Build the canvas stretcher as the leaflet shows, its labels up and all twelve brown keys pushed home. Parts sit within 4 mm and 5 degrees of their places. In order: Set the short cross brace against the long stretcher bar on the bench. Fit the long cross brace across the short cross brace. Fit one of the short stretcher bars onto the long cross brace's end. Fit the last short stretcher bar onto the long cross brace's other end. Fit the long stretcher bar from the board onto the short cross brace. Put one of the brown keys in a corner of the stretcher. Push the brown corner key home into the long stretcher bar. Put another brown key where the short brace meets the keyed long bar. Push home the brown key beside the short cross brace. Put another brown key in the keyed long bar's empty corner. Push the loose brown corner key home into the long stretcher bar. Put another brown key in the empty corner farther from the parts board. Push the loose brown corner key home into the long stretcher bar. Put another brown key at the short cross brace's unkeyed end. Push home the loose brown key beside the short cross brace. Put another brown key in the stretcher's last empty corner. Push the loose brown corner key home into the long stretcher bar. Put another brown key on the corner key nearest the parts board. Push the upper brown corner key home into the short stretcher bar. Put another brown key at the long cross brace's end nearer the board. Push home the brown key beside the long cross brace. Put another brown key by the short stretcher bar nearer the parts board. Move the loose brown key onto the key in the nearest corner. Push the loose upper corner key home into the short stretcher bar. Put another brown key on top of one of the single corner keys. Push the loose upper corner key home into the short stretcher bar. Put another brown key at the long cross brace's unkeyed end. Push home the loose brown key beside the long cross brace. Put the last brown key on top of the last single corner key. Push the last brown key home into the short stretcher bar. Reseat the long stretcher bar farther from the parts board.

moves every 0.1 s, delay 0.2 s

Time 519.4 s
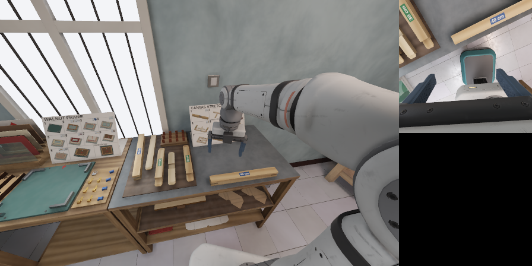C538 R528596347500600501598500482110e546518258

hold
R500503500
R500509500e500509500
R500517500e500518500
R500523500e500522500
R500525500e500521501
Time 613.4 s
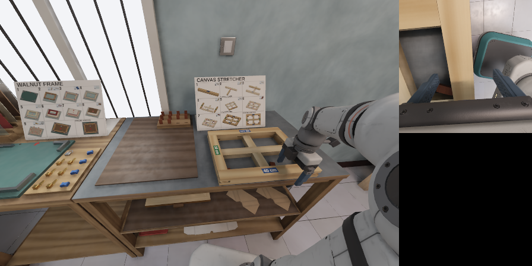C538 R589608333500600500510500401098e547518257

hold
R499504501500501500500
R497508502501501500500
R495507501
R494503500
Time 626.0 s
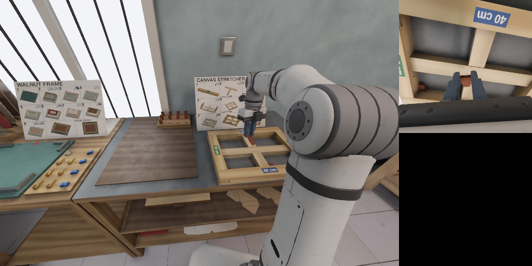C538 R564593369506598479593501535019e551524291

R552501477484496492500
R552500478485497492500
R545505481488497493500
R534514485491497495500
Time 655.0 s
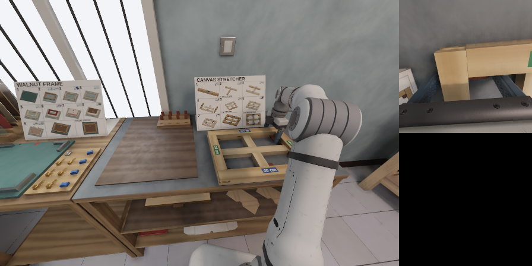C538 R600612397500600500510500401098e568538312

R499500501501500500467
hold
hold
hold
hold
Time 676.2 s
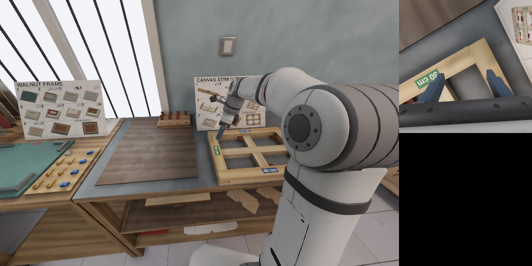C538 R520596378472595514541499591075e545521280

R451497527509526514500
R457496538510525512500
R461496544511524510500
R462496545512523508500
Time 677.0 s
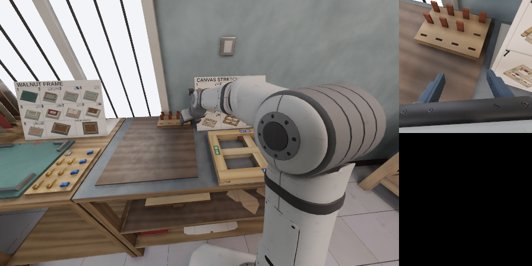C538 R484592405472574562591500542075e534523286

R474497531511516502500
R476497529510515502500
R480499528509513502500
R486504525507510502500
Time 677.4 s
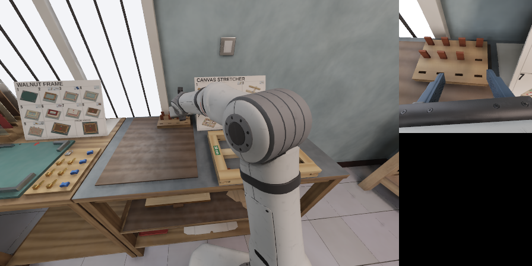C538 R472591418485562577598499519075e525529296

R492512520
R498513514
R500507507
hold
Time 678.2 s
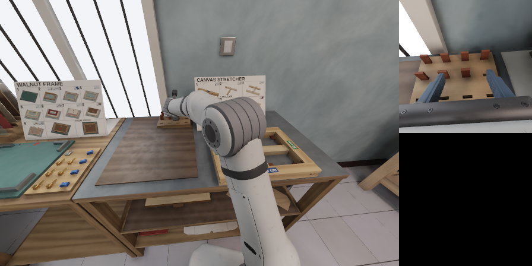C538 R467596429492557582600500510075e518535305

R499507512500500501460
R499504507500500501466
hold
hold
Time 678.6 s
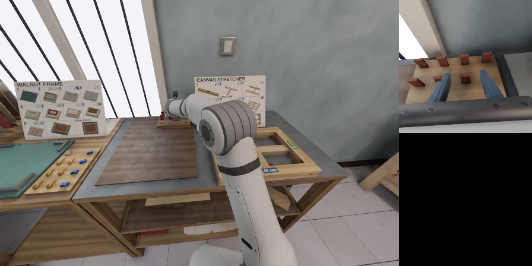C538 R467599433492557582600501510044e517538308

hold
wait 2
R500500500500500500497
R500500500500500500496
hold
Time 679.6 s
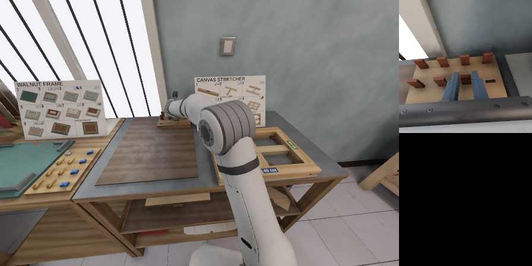C538 R467599433491557582600501510021e517538309

R500500499500500500497
hold
hold
R500495500500500500496
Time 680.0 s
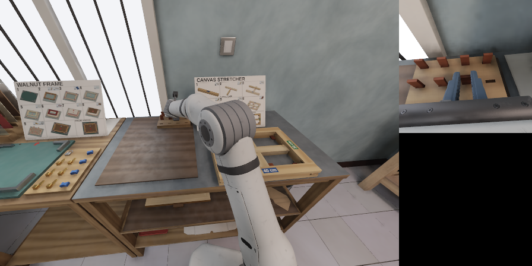C538 R467599433491557582600501510018e517538308

R500487500500500500509
R500478500
R500473500
R504475498498504500500
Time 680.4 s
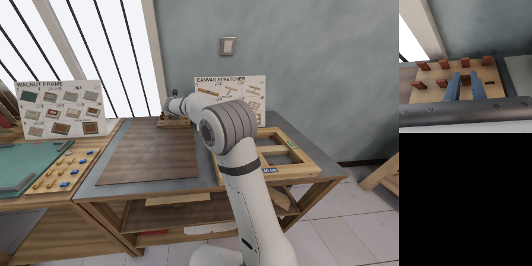C538 R467592433491557582600501510018e517537307

R511482493495510500500
R517492487491516500500
R523500481487522500500
R527504478485527502500
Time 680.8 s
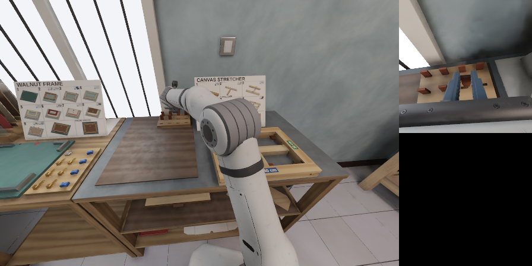C538 R471586430502563578600502496018e517536306

R529505475484530504500
R530505472483532506500
R530506471483533508500
R530506472485533511500
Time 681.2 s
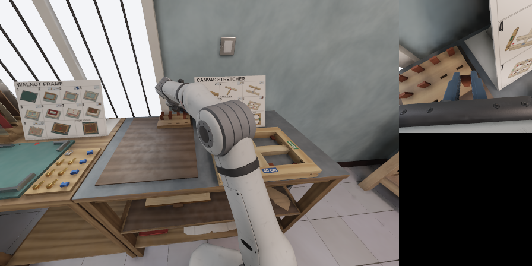C538 R484588419527580554589501454018e516538308

R529505472487533512500
R527504472488532514500
R526504472489532515500
R526503473491533516500
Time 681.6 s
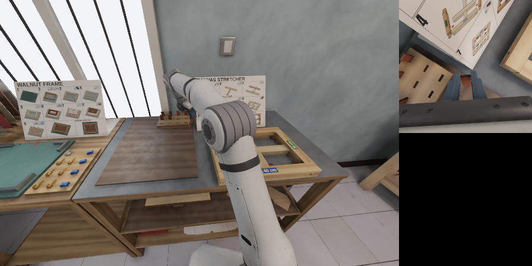C538 R496590407529593522557502418018e520539311

R524503474493533517500
R523503475496532518500
R523502476498532518500
R523502477501532518500
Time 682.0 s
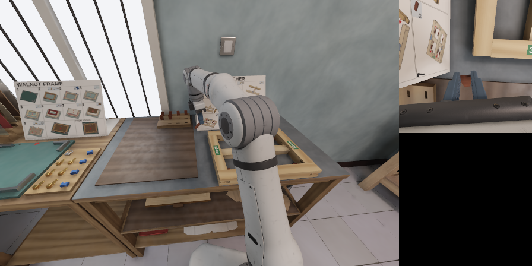C538 R507592396509600502511501401018e531533307

R523502479503531518500
R523501479505531517500
R523501480506532516500
R524501481509532515500
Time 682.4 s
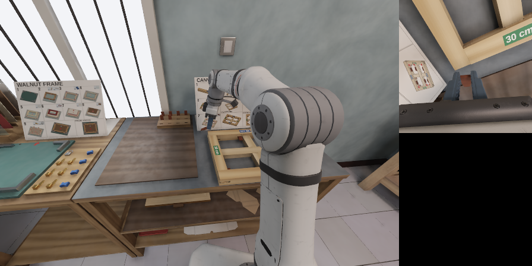C538 R518593386481598509458500409018e541525292

R525500483511531514500
R524500484511529512500
R523500486511527509500
R520504488510522506500
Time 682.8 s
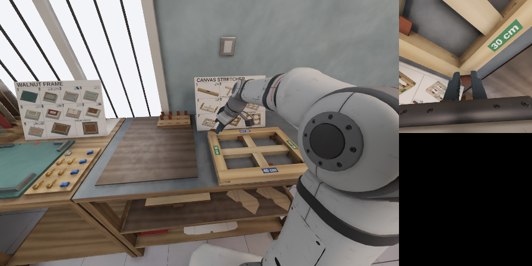C538 R527593379471590532425500433018e546519270

R515511490508517504500
R510521494505511503500
R504530497
R501532500501501500500
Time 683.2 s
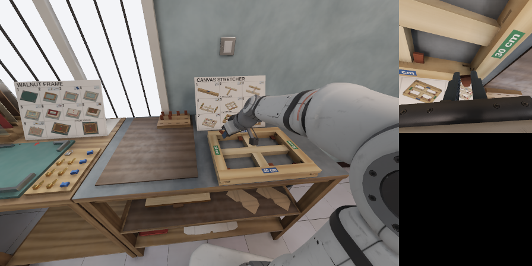C538 R534598375475583550410500455018e547518259

R500528500
R500519499
hold
R500502500
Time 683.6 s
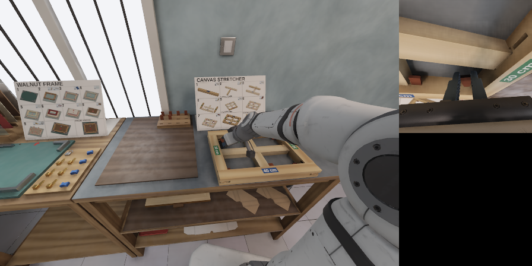C538 R535610375475582551410500456018e547518263

hold
hold
R497501501
R495502503
R495502504
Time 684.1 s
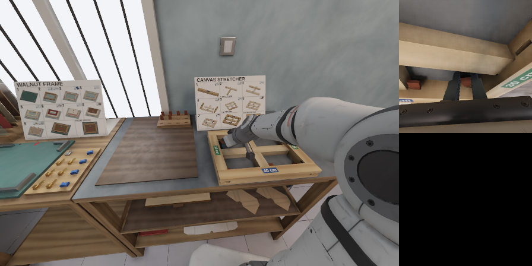C538 R534611375475582551410500456018e547518264

R497500503
R498499503
R499500504
R498500504
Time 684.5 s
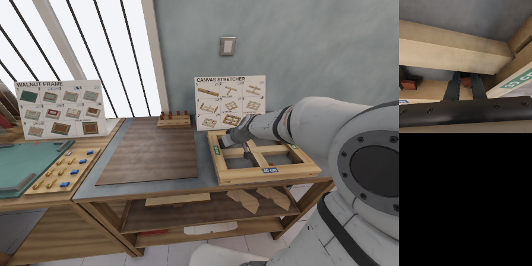C538 R533611376475582551410500456018e547518265

R498500505
R497500506
R497500506
hold
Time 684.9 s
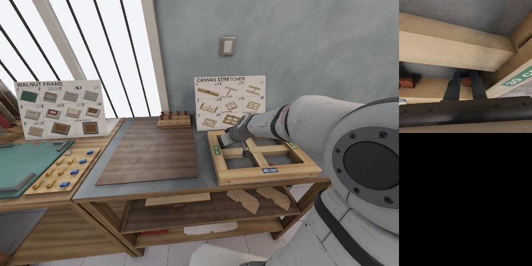C538 R532611379475582551410500456018e547518268

hold
R500500500
hold
R500500500500500500510
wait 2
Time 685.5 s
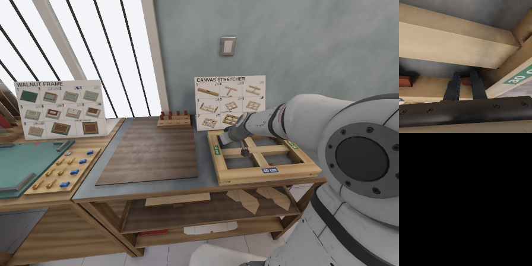C538 R531611380475582551410500456018e547518268

hold
R501498499
R502492496500500500497
R504486492
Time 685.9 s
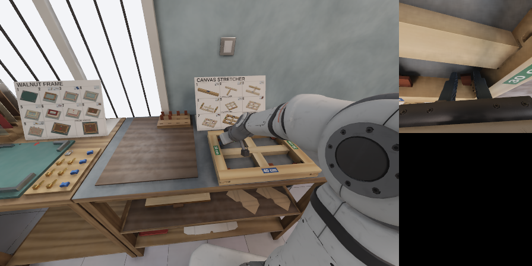C538 R531611380475582551410500456028e547518268

R505485490500500500496
R504487492
R502493495499500500497
hold
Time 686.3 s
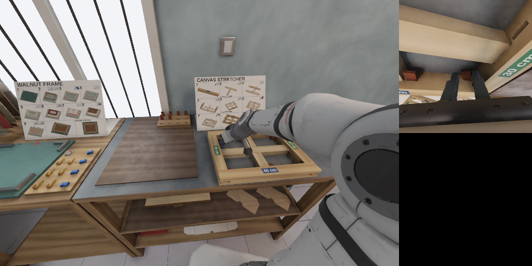C538 R533606376475582551410500456024e547518262

R500500500
hold
R500497500500500500540
R501487499500499500540
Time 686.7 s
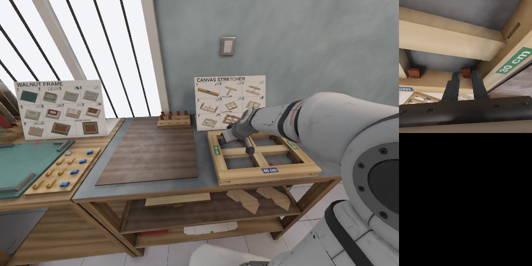C538 R533605376475583551410500456021e547518261

R501477497500498500540
R501480501497492498540
R501490507494485496540
R500498512491479494540
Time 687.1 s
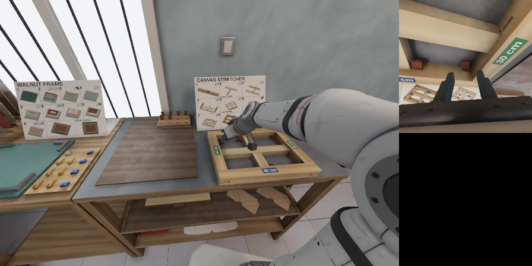C538 R533597376473585546414500449054e547518260

R500500513490475493540
R501502516490472491500
R502502517491470489500
R502501518492469487500
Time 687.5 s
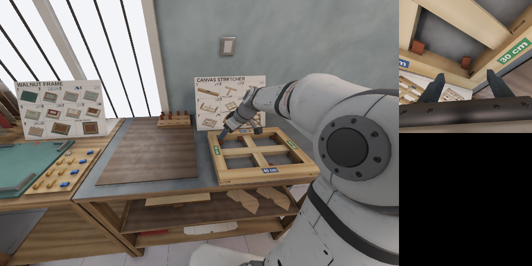C538 R534597381470592525436500423085e548520277

R503501518493469486500
R504502518495470486500
R504501517497472487500
R503500516498476488500
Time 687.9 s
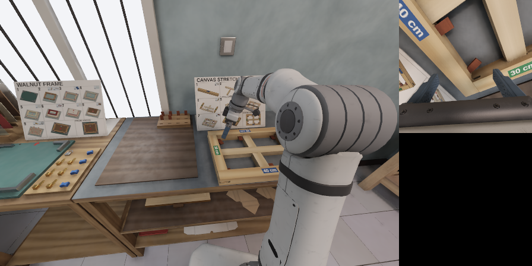C538 R535598390486599503483500402098e546526295

R503503514499481490500
R502514509500487494500
R502524505501492496500
R501527502
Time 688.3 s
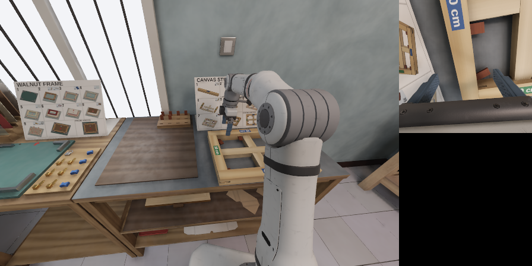C538 R536602395499600500508500400098e544530303

R500523500
R500514499
hold
hold
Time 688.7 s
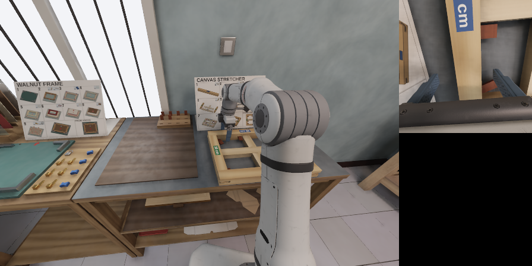C538 R536610395500600500510500401098e544531305

hold
R498503499
R495506499
R494506499
R494503498
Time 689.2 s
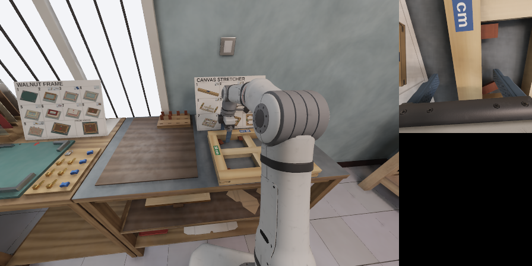C538 R536611395500600500510500400098e543531305

R493501497
R493500497
R494500498
R494500498
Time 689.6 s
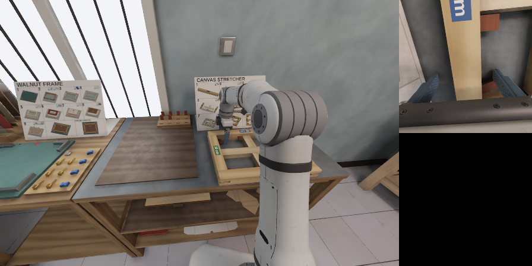C538 R533612394500600500510500400098e542531305

R496500498
R499500497
R501499492
R501499489
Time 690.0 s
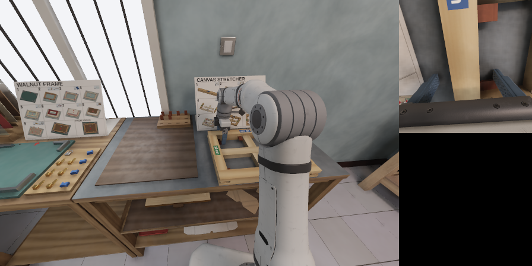C538 R531612393500600500510500400098e542530304

R497499491
R493500496
R491500498
R491500499
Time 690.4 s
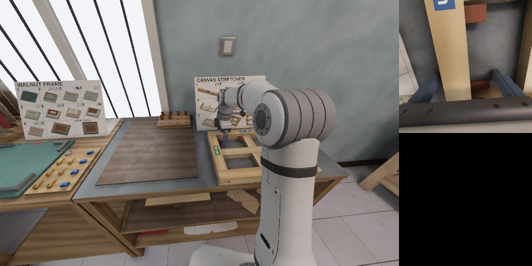C538 R530612390500600500510500400098e541529301

R494500500
hold
hold
R500500500500500500466
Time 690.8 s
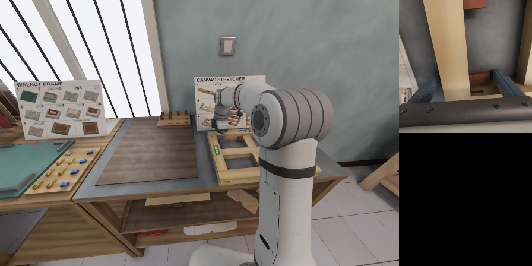C538 R527612389500600500510500400098e541529301

hold
hold
hold
hold
hold
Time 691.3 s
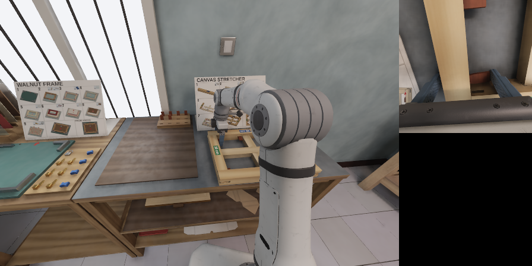C538 R527612389500600500510500400080e541529301

hold
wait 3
R500499499500500500508
hold
hold
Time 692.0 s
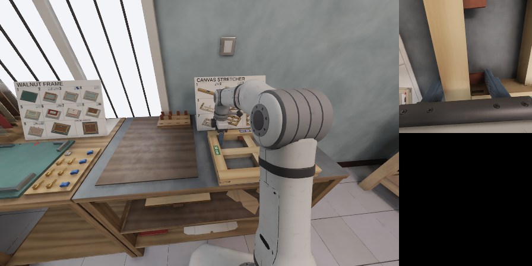C538 R527612389500600500510500400067e541529301

hold
R500493500
R500480500
R498469502500498499500
